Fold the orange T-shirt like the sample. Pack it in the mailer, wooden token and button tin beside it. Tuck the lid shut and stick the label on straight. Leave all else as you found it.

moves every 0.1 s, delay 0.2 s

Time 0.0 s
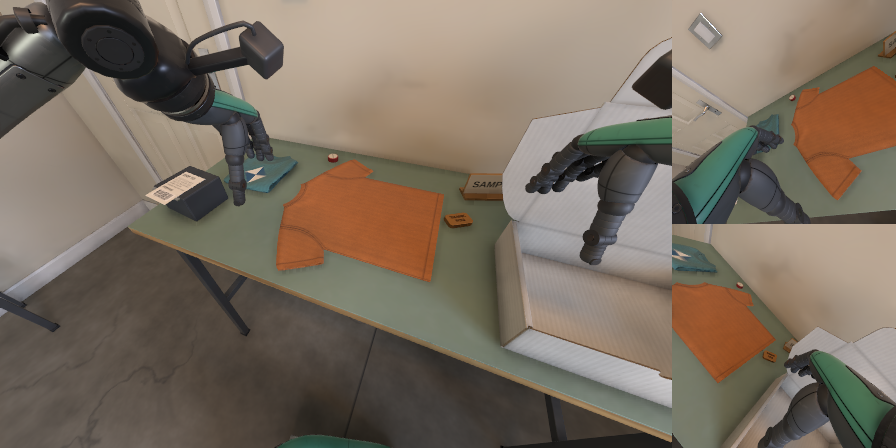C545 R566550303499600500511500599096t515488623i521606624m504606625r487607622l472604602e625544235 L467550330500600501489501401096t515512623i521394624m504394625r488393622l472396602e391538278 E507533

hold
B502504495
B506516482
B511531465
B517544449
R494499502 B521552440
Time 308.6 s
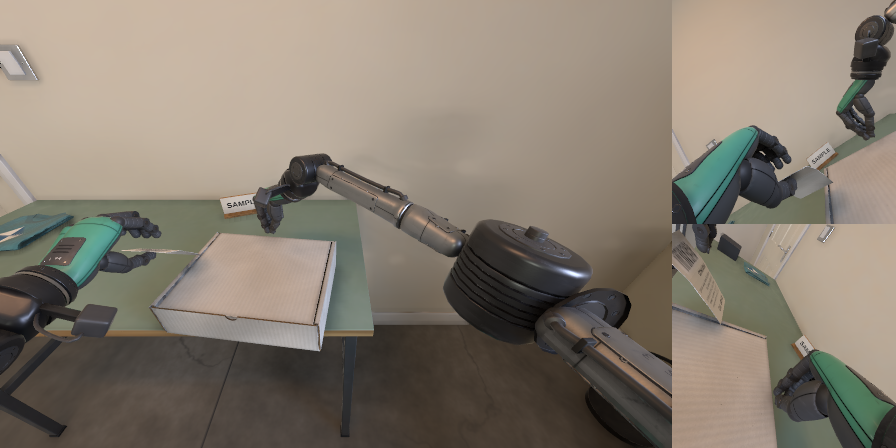C534 R459583370487599509419484556000t514542624i521551626m504550625r488551622l472553609e543545293 L415564333500566575500575434021t515471625i521435625m504435625r488435622l473432610e393588207 E500522

L487496499
hold
L500499500
hold
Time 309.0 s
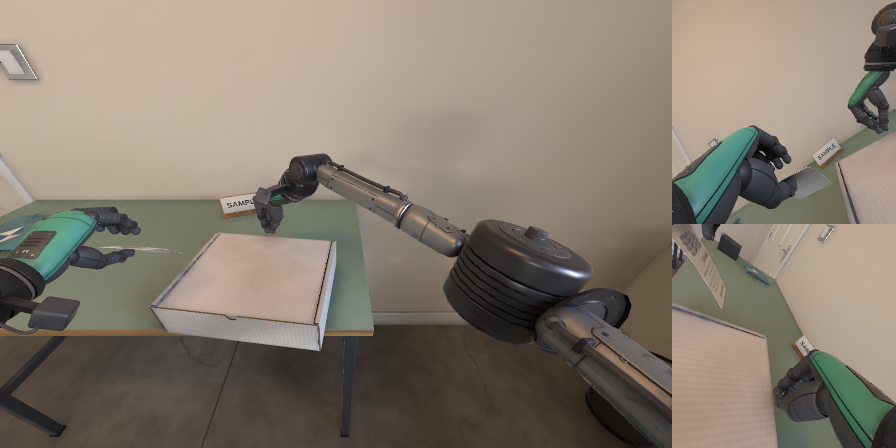C534 R459583370487599509419484556000t514542624i521551626m504550625r488551622l472553609e544545293 L410562332500567574500574433022t515472625i521435625m504435625r488435622l473432610e390584205 E500522

Lt501501499
R500499498
R502496491501501501500
R504493483502502502500
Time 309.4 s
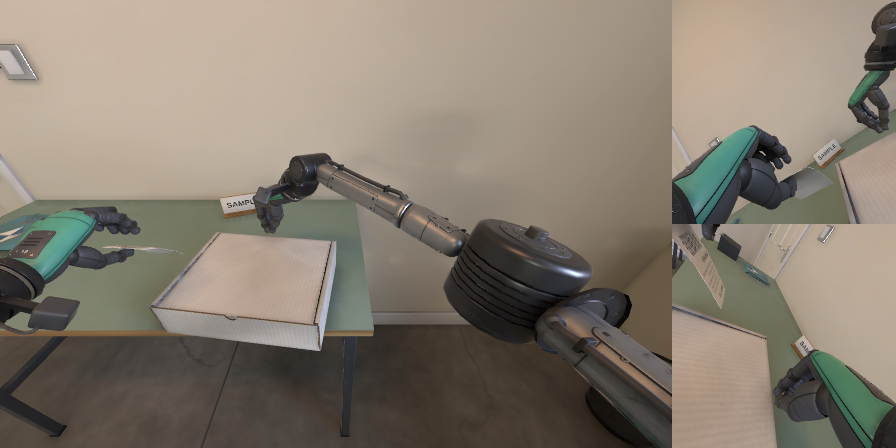C534 R459583370487599509419484556000t514542624i521551626m504550625r488551622l472553609e544545293 L410563332500567574500574433022t515472624i521435625m504435625r488435622l473432610e390584205 E500522

R505491477502503503500
R504490473502503504500 Lt500499501
R504491470502504504500
R503492468503504504500e531497498
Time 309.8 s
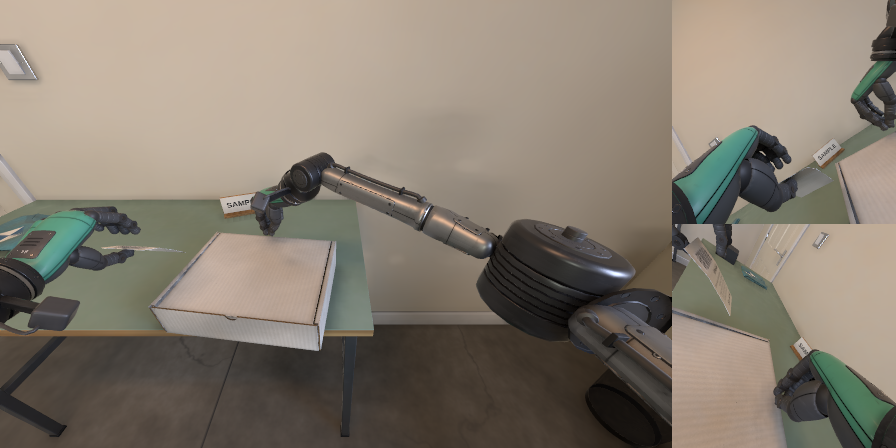C534 R460580362484598513422479559000t514542624i521551626m504550625r488551622l472553609e557545294 L410562332500567575500575433022t515472624i521435625m504435625r488435622l473432610e390584205 E500522

R502495466504504504500
R501496464504505505500
R500499462504506505500 Lt499500500
R499499461505507506500
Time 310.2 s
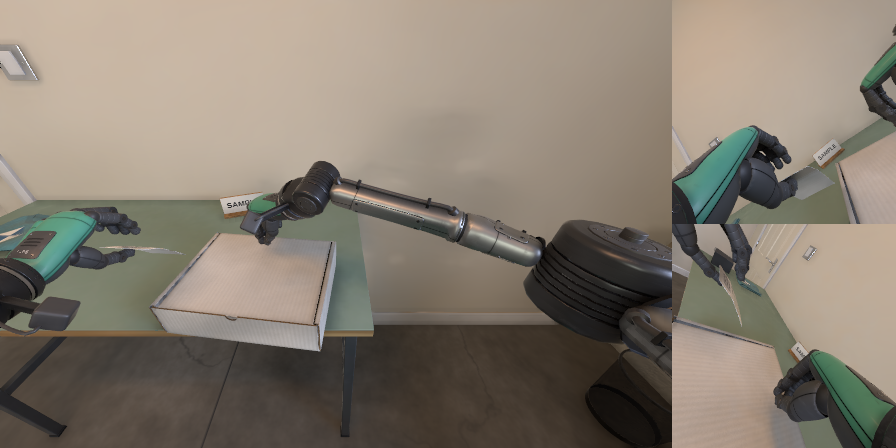C534 R462578348479596519427471562000t514542624i521551626m504550625r488551622l472553609e569546292 L410563332500567575500575433022t515472625i521435625m504435625r488435622l473432610e390584205 E500522

R499500459506507506500t500502499
R498500459506507506500e509515495
R498500459506507506500e505515496
R498501460506507506500e501516496
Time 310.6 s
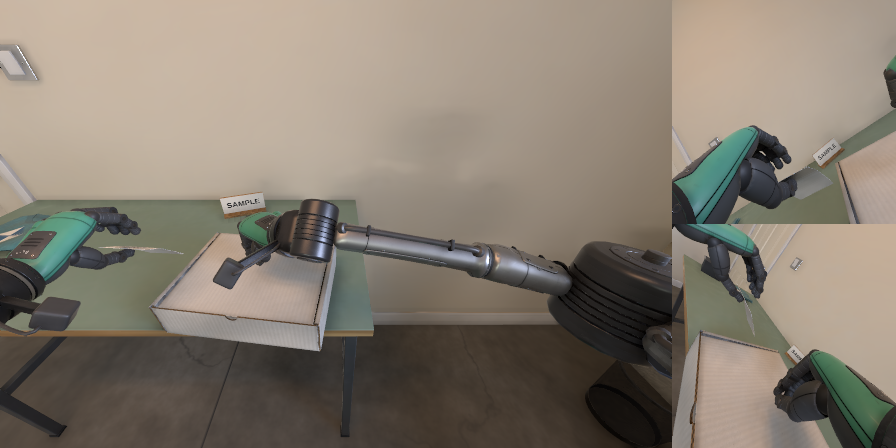C534 R461577332473592530437460566000t514542624i521551626m504550625r488551622l472553609e575552290 L410563332500567574500574433021t515472625i521435625m504435625r488435622l473432610e390584205 E500522

R497502461507507506500
R496503461508507506500t501503499
R495509461509508506500
R493515463509508506500e481524495
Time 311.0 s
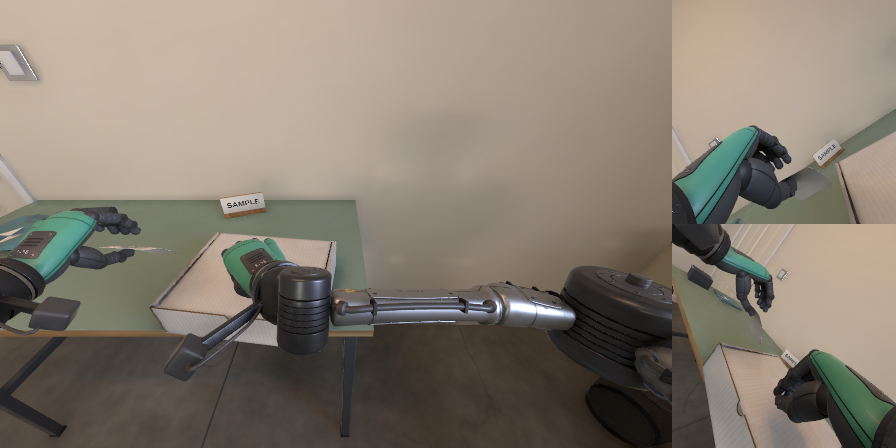C534 R460578316468585542448448568000t514542624i521551626m504550625r488551622l472553609e574560288 L410563332500567574500574433021t515472625i521435625m504435625r488435622l473432610e390584205 E500522

R493519472508507505500e482521495
R494521482507505504500e485519495 Lt501500499
R496524490505503503500e491517494 L500500500
R497526495503502502500e495514494 Lt501501500
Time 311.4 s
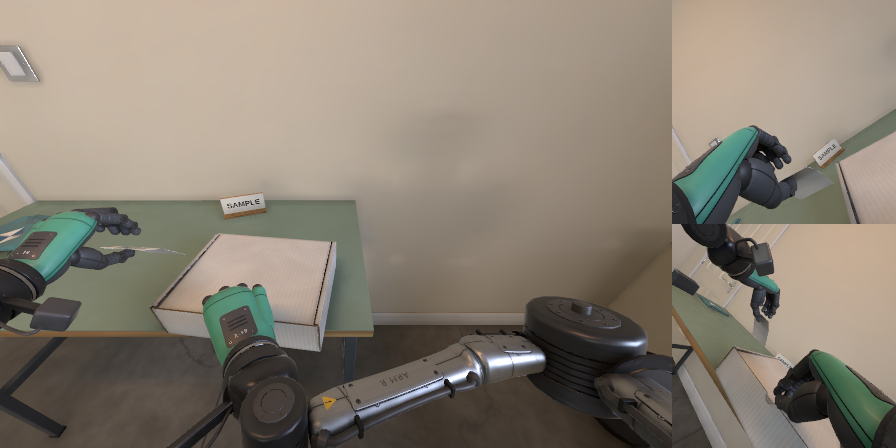C534 R458585305467577554459436566000t514542624i521551626m504550625r488551622l472553609e567569286 L410563333499567574500574433021t515471624i521435625m504435625r488435622l473432610e390584205 E500522

R498527498502501501500e497512494
R498526499502501501500e498511494
R500517502
R501506506
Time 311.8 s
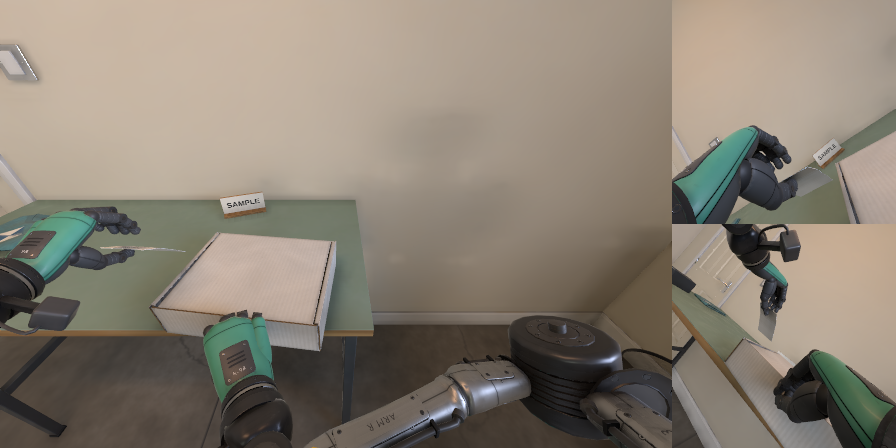C534 R457595303466574558463433564000t514542624i521551626m504550625r488551622l472553609e565574284 L410563332500567574500574433022t516472624i521435625m504435625r488435622l473432610e390584205 E500522

R502501508 Lt499499500
R502499510
R503499511
R503500512
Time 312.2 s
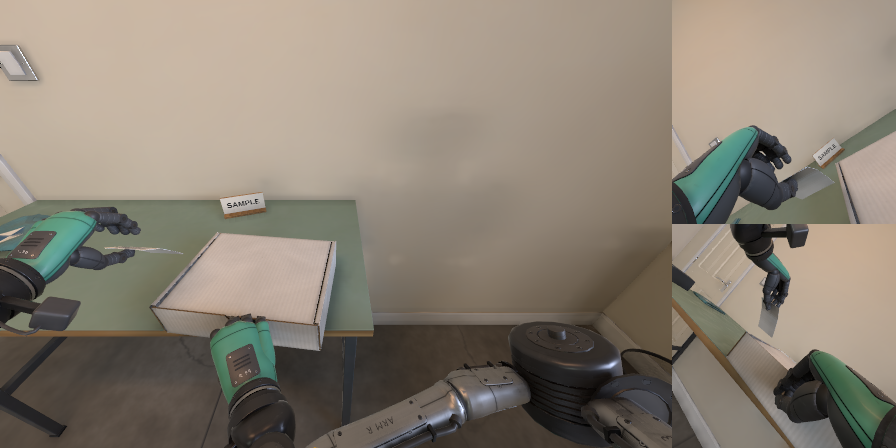C534 R457597306466574558463433564000t514542624i521551626m504550625r488550621l473552609e567575283 L410563333500567575500575433022t515472624i521435625m504435625r488435622l473432610e390584205 E500522

R503500512
R502500512
R503500512e504493503
R503499512
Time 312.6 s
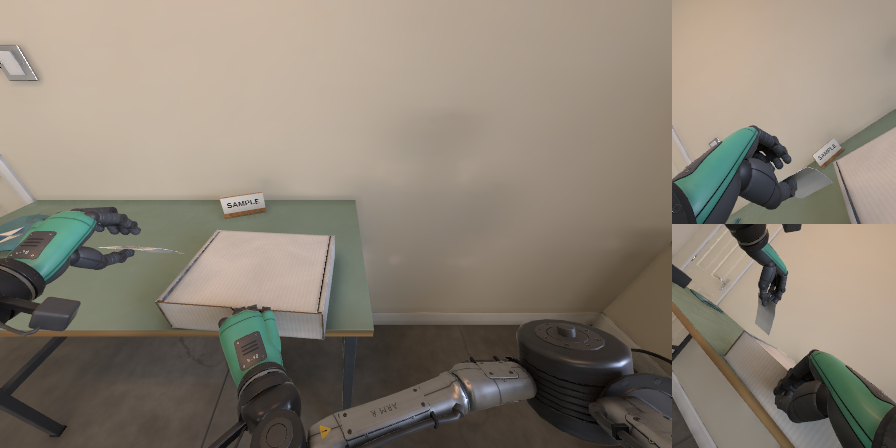C534 R458597311466574558463433564000t514542624i521551626m504550625r488550621l473553609e569574284 L410563333500567574500574433022t515472624i521435625m504435625r488435622l473432610e390584205 E500522

R503499511
R502500510
R502500509
R501500508
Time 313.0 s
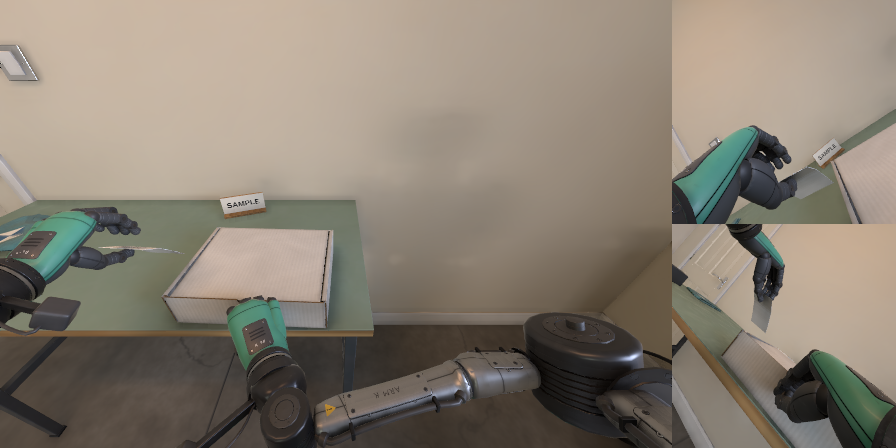C534 R459597316466574558463433564000t514542624i521551626m504550625r488550621l473553609e570572284 L410563333500567574500574433022t515472624i521435625m504435625r488435622l473432610e390584205 E500522

R501500505 Lt501500500
hold
hold
hold
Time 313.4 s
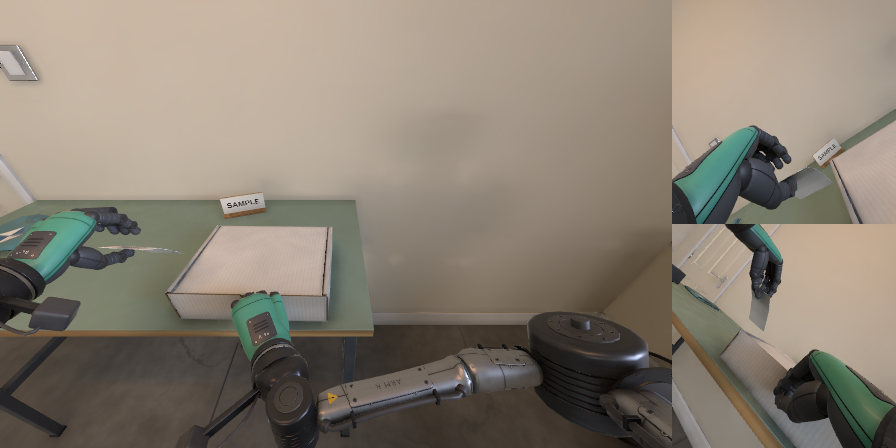C534 R460597318466574558463433564000t514542624i521551626m504550625r488550621l473553609e571571284 L410563333500567574500574433022t515472624i521435625m504435625r488435622l473432610e390584205 E500522

hold
R500499503
R500499505
R501500507 Lt499500500
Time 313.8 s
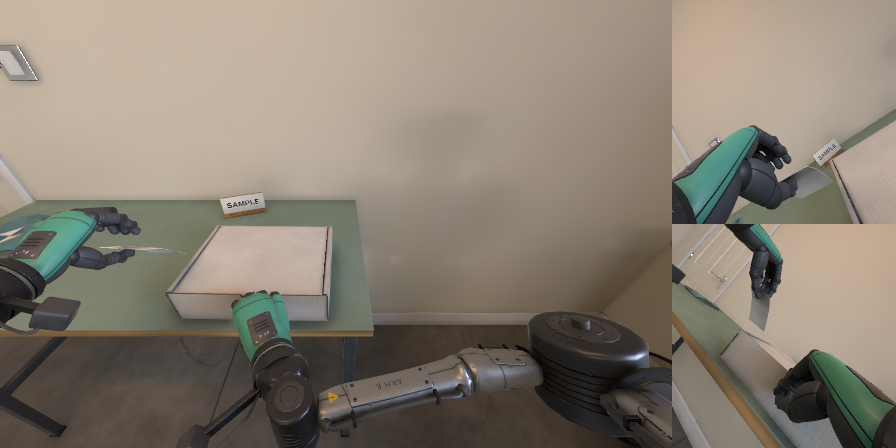C534 R459597318466574558463433564000t514542624i521551626m504550625r488550621l473553609e571571284 L410563333500567574500574433022t516472624i521435625m504435625r488435622l473432610e390584205 E500522

R501500507
R501500507
R501500506 Lt500501500
R500500505
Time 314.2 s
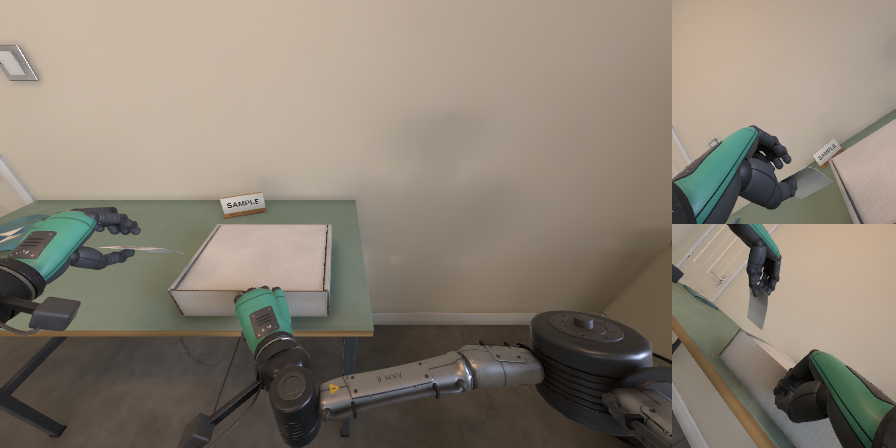C534 R460597321466574558463433564000t514542624i521551626m504550625r488550621l473553609e571571285 L410563333500567575500575433022t515472624i521435625m504435625r488435622l473432610e390584205 E500522

R500499502
R501492496
R502484491e502492504
R503477492499499499500 Lt500499500
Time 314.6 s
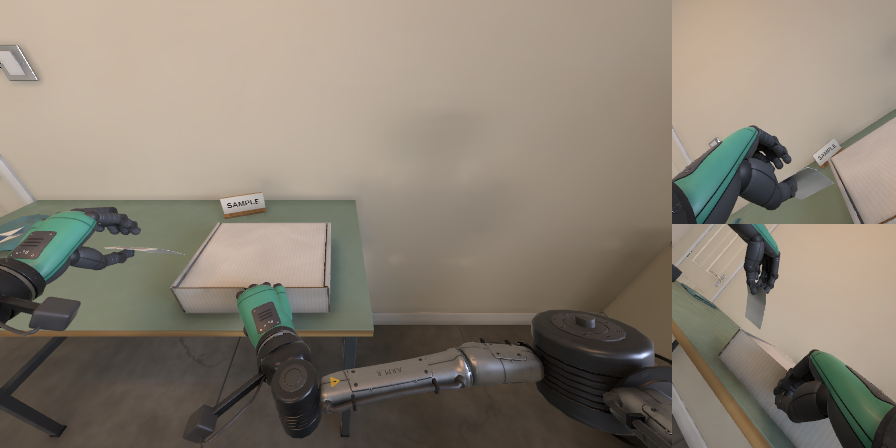C534 R460596321466574558463433564000t514542624i521551626m504550625r488550621l473553609e572570284 L410563332500567574500574433022t515472624i521435625m504435625r488435622l473432610e390584205 E500522

R505474497497498498500
R509471503496497498500
R512470507496497498500e516477504
R514472510495496497500e518473503
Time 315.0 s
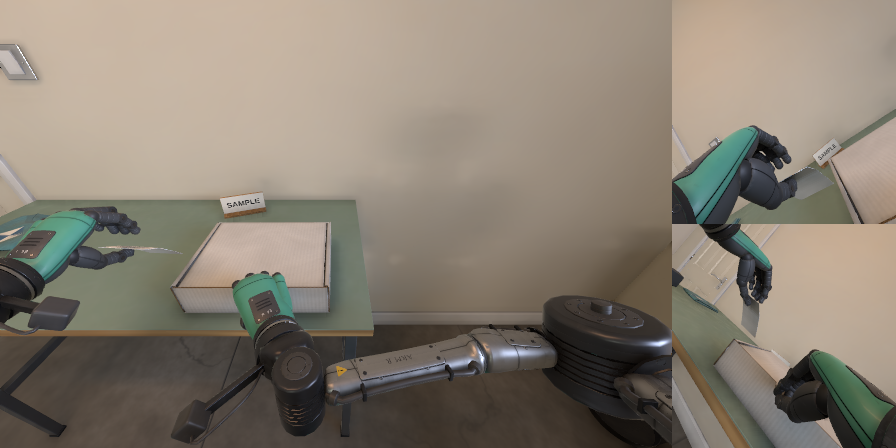C534 R462586320466576555460436565000t514542624i521551626m504550625r488551621l473553609e575564286 L410562332500567575500575433022t515472624i521435625m504435625r488435622l473432610e390584205 E500522

R514476512494495496500
R516479519493493494500
R518481525493492494500
R519482532492492494500
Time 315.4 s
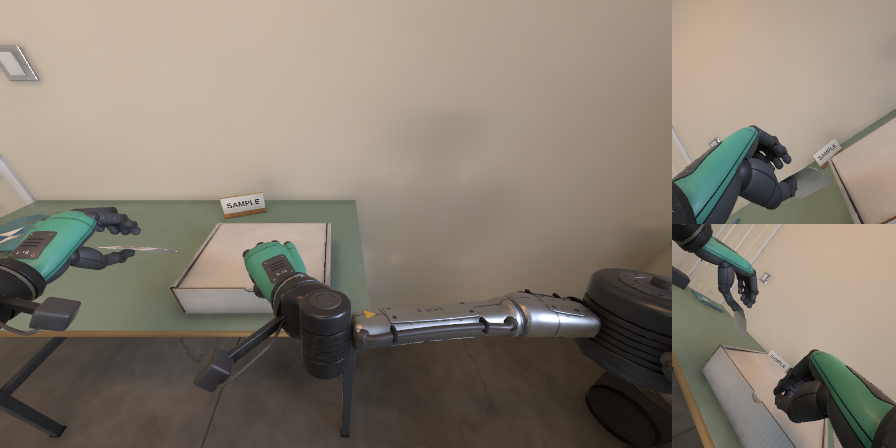C534 R468576325467583546451444567000t514542624i521551626m504550625r488551622l473553609e582554287 L410563333500567575500575433022t515472624i521435625m504435625r488435622l473432610e390584205 E500522

R518485536492493494500e512468499
R516487538492493493500
R514491537492492493500
R510494536492492494500
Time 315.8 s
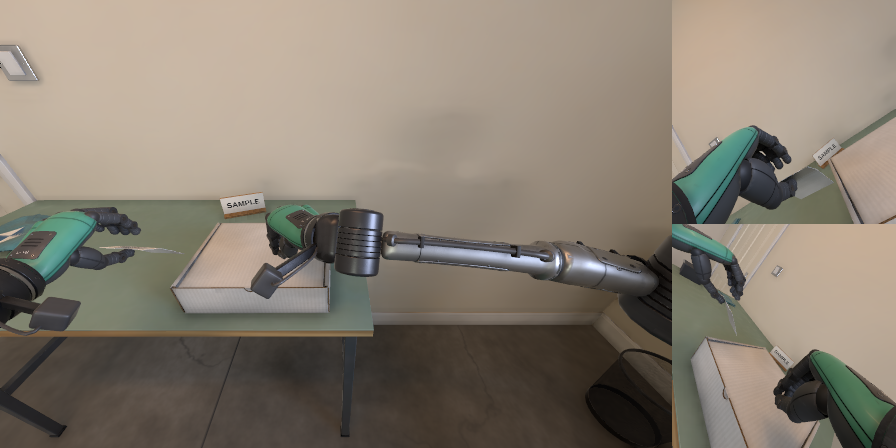C534 R476570340472591532438458566000t514542624i521551626m504550625r488551622l473553609e588541287 L410563332500567574500574433022t515472624i521435625m504435625r488435622l473432610e390584205 E500522

R507498534493493494500
R505500532493493493500
R504500531494493493500
R503501530495493494500
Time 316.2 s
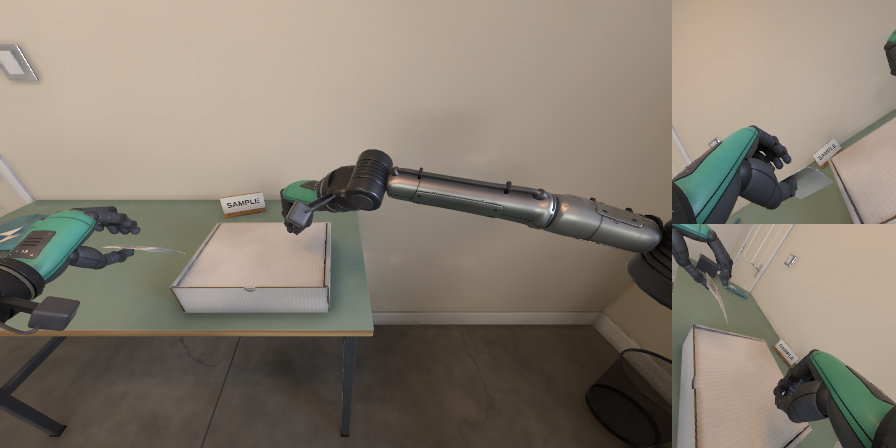C534 R479569353477595521429469563000t514542624i521551626m504550625r488551622l473553609e583534289 L410562332499567574500574433022t515472624i521435625m504435625r488435622l473432610e390584205 E500522

R502502529496494495500
R501503527496494495500
R501502523496495495500
R500501514498497497500
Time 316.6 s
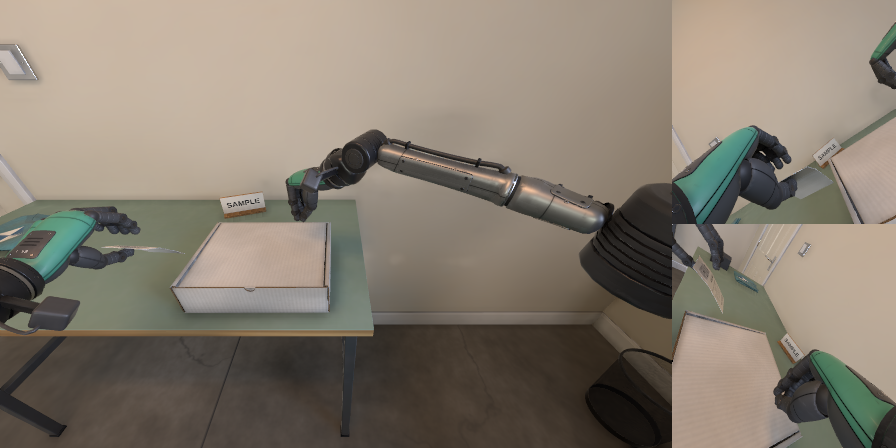C534 R480570366484598511420481557000t514542624i521551626m504550625r488551622l473553609e573535292 L410562332499567574500574433022t515472624i521435625m504435625r488435622l473432610e390584205 E500522

Lt501501500
R501500500
hold
hold
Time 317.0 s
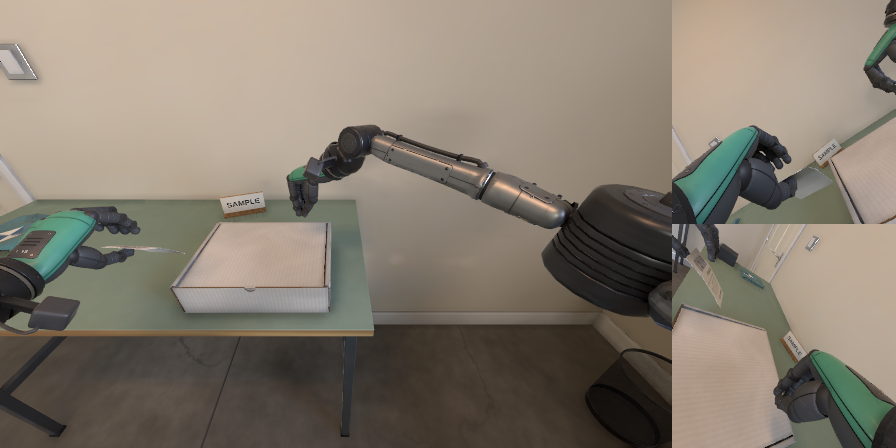C534 R480570368486598510419483556000t514542624i521551626m504550625r488551622l473553609e568535293 L410562332500567574500574433022t515472624i521435625m504435625r488435622l473432610e390584205 E500522

hold
Lt499499500
hold
L505499501
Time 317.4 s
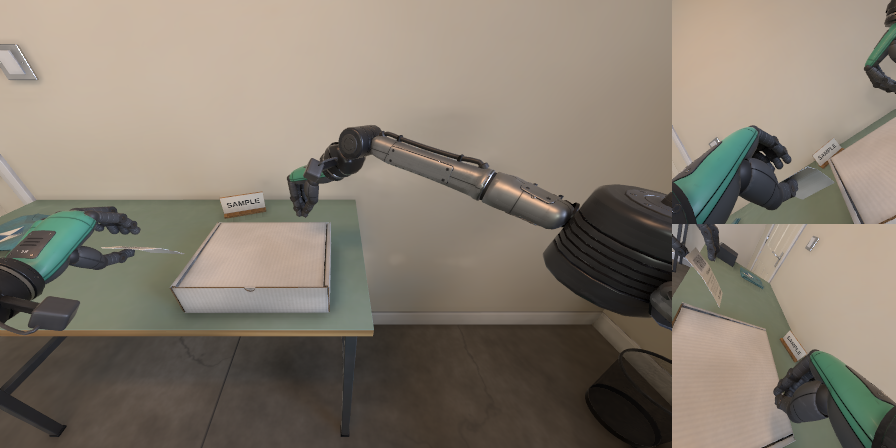C534 R480570368486598510419482556000t514542624i521551626m504550625r488551622l473553609e568535293 L410563332500567574500574433022t515472624i521435625m504435625r488435622l473432610e390584205 E500522

L512500504501500499500
L519501507503499499500
L523500509504499499500
L527499510504499500500
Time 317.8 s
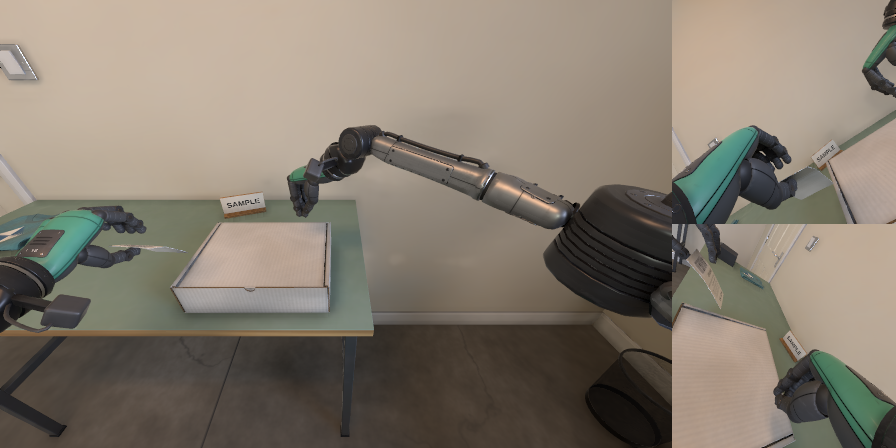C534 R480570368486598510419482556000t514542624i521551626m504550625r488551622l473553609e568535293 L416563335499565576501576435022t515472624i521435625m504435625r488435622l473432610e392587208 E500522

L528499510504500500500
L529500511504500499500
L530500511504499499500
L530500512504499499500
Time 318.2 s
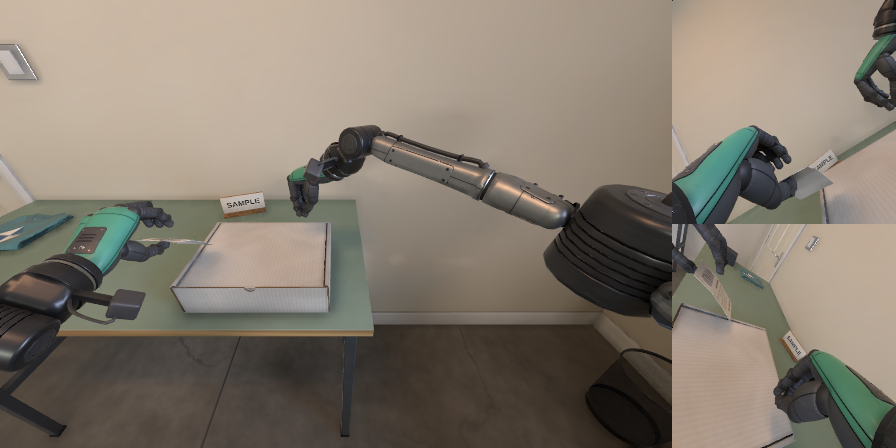C534 R480570368486598510419482556000t514542624i521551626m504550625r488551622l473553609e568535293 L425563339499561579502579439022t515472624i521435625m504435625r488435622l473432610e399595216 E500522

L530500512505499499500
L530501513504500499500
L530503513504500499500
L529505512504500500500
